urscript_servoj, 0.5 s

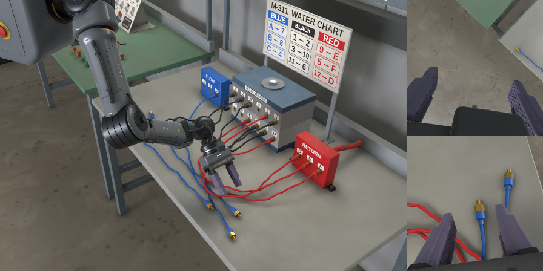R joints -39 33 5 97 45 -82 -96, 111 -627 871, -31 -63 -71, -89 45 0, 52. L joints 143 -3 132 71 78 61 -144, 534 396 1439, 0 0 -100, 0 -100 0, 94. Torso joints 588. Base. Camera -764 -975 1771, 72 36 -59, 44 -90 -1
servoj([-0.6838, 0.5747, 0.0804, 1.6866, 0.7859, -1.4268, -1.6735]) # right
rq_move(114) # right
servoj([2.4914, -0.0529, 2.3091, 1.2476, 1.3556, 1.0611, -2.5174]) # left
rq_move(0) # left
set_torso([0.588])
set_base([0.000, 0.000, 0.0000])

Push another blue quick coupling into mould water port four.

servoj([-0.6783, 0.5677, 0.0740, 1.6673, 0.7850, -1.4203, -1.6588]) # right
servoj([2.4910, -0.0535, 2.3083, 1.2482, 1.3553, 1.0604, -2.5182]) # left
set_base([0.000, 0.000, 0.0003])
